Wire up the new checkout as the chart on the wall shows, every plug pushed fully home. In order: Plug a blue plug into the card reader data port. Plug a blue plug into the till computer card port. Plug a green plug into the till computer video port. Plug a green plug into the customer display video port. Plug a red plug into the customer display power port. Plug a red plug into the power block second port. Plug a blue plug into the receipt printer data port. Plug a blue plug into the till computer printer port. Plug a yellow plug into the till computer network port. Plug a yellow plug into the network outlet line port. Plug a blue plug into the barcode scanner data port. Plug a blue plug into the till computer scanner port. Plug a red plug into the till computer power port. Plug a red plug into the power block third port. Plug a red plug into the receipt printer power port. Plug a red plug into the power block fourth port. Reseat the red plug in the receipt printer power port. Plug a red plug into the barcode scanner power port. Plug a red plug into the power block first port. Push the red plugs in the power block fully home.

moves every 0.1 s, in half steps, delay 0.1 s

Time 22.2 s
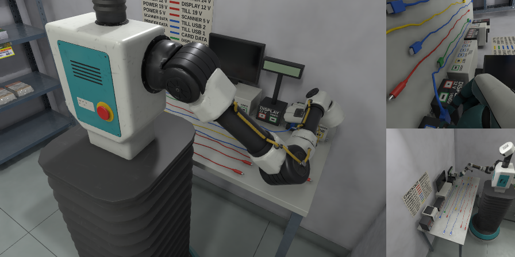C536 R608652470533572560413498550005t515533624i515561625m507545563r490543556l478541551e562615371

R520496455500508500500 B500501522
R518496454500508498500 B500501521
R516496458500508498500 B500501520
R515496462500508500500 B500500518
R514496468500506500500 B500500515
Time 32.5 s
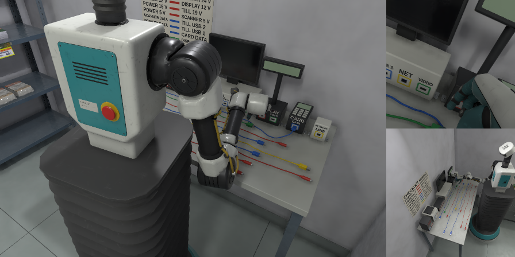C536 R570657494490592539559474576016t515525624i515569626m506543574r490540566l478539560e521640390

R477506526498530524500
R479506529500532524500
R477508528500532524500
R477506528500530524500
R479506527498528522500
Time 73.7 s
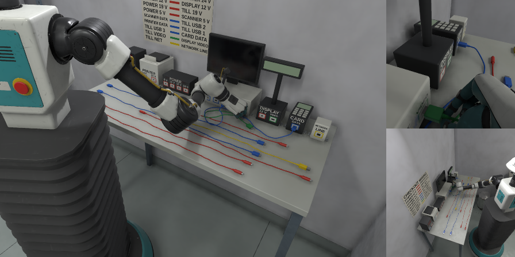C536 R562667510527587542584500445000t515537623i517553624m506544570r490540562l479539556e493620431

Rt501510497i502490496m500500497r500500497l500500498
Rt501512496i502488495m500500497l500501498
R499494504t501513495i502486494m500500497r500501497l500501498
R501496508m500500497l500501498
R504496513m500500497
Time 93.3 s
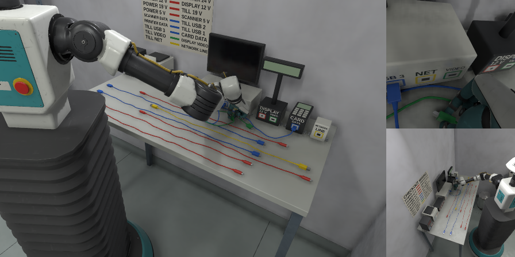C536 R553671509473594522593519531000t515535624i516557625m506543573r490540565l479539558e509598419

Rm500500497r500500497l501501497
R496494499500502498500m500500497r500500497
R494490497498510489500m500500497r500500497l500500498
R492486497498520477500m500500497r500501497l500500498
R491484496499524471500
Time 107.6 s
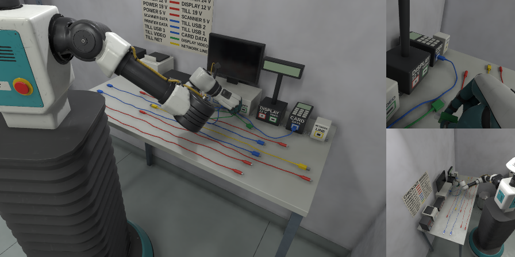C536 R553653494535589528581486442000t514536624i516555626m507545563r490542557l478541551e504606416

R495460481505538493500
R497468485503530494500
R497482491501516496500
R498494498
hold
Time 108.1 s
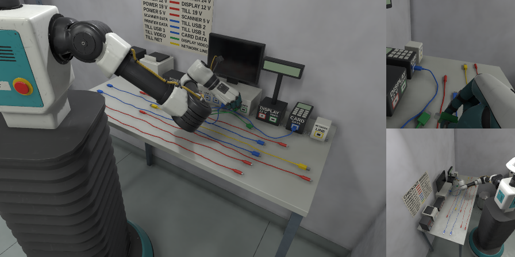C536 R553647491544587523567485427000t514536624i516555626m507545563r490542556l478541551e502609419

hold
R503522494501508504500
R506548489505516509500
R508564489506518511500
R508562491506514509500
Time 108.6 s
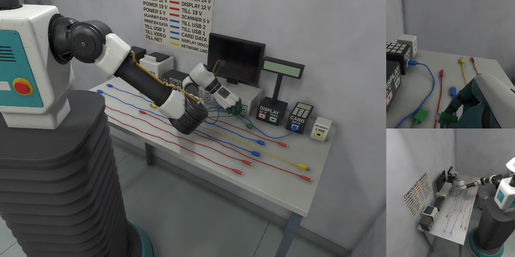C536 R554655489542588521561490421000t514536624i516555626m507545563r490542556l478541551e499614421

R506552499
R503538507502500500500
R501526516501494496500t505522492r500501499l500501500
R502522521499490492500
R502522525496486487500
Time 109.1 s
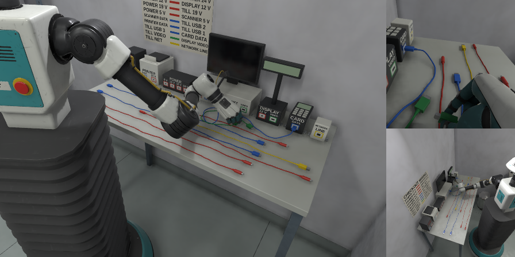C536 R555665491541588522560492421000t515535624i516555626m507545563r490543556l478542551e494619424

R502520525493486483500
R500516524488486478500
R498508522484486475500
R497504520481488472500
R497500516479490470500
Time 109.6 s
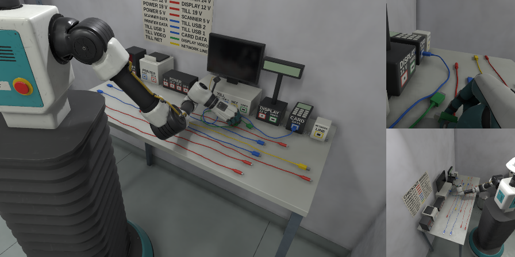C536 R557670497555581518566470431000t515535624i516555626m507545563r490543556l478542551e482628433

R495500515477490470500
R496498513477490471500
R496498513477490471500
R498498514479490472500
R497500508485494481500
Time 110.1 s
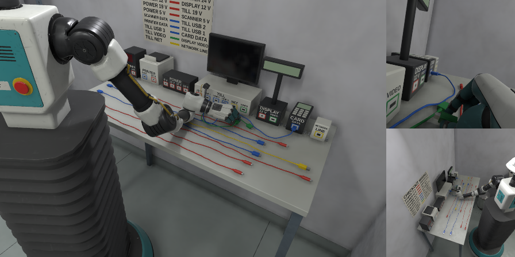C536 R557670501573568508560441446000t515535624i516555626m507545563r490543556l478542551e474631440

hold
R501514494
R501516494498500502500
hold
hold
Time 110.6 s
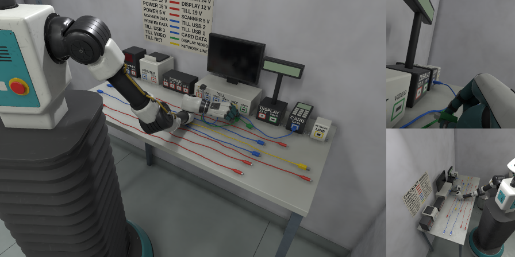C536 R557667502576564509558438448000t515535624i516555626m507545563r490543556l478542551e474631442

hold
R505514483489504514500t504521492i504479491
R509512473483506525500t504520493i504480492
R508504475485508528500t504519493i504481492
R502490486490508521500t504518493
R490494488494510513500t502517494i503481492
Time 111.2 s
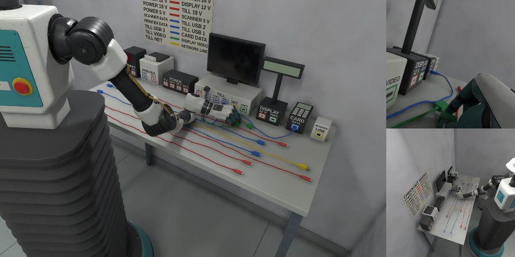C536 R558671497565576499566443451000t517536624i516556626m507545563r490543556l478542551e477631439

R488498490497510508500t501512496i503486495
R491502496501508508500t500504499i501495499
R494502501504504511500t500499500i500501500
R497500504512502514500t499496500i499502499
R498500502515500519500t499497501i500498499
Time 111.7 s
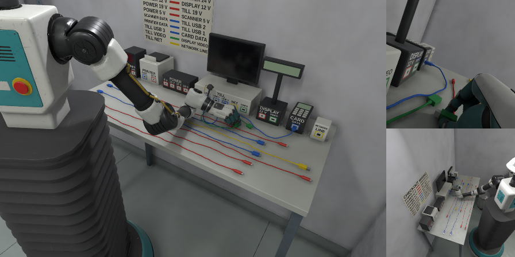C536 R556672495558581494567448448000t517537624i516559627m507545563r490543556l478542551e477630440

R495498503517500519500t499495501i500499499
R493498503515500519500t499488501i499505499m500500502r500499501l500499501
R495496503513502517500t498482501i499509498m500501504r500499502l500500503
R497492504514500515500i500506499m500498507r500498506l501498505
R500486502514500513500t497479501i500506500m499499504r500499504l501497504
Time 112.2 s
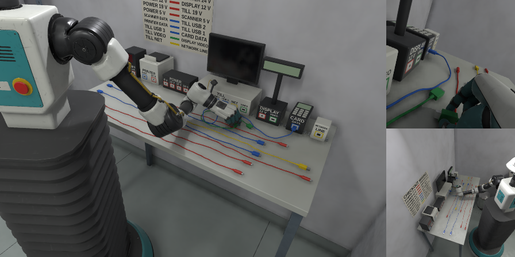C536 R555672496545589505574466442007t517534623i515565625m507545565r490542557l478542552e482628435

R500478500515502509500t497481501m499498505r500499506l501498504
R498470498515502505500t497485501r500499505l500499504
R493468495517502505500t500502501m500499503l500500503
R484470485521502508500t501510500m500500502
R474474475527502509500
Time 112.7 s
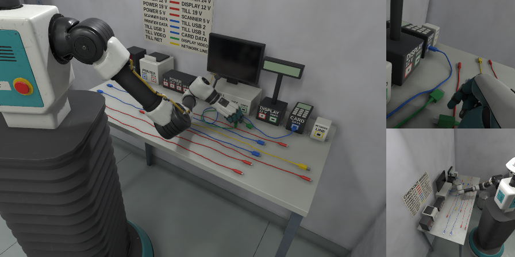C536 R554667496539591517575479437030t514512624i515571625m506543572r490540565l478539559e488624428

R465478465529502509500t500506500r500500501
R462482465527502509500t500503500m500501501
R471488479517502507500
R487494494
hold
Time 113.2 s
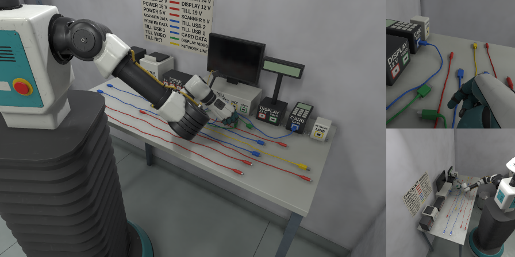C536 R546663489533587536574499433020t515522624i515572625m506543574r490540566l478539559e501609411

hold
hold
hold
R500500500502516500500t500504500i500495500
R502504500502532500500i500490500
